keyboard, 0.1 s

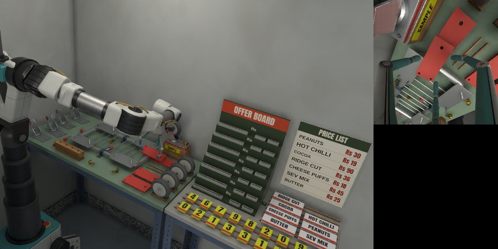R -71 918 1454, -10 98 20, -40 14 -90, 94, tips 0 -53 200, 46 27 199, -47 27 199. Base. Camera 981, 6 45 89, 99 -13 0

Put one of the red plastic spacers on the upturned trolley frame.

> f6
